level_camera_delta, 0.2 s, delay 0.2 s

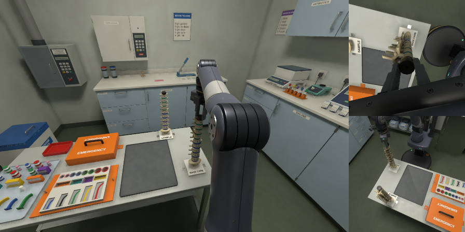R 128 346 555, 0 100 0, 66 0 -75, 30. Base. Head -12 32. Camera 740, 0 53 85, 100 0 0

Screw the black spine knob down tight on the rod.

R500501500500600500491
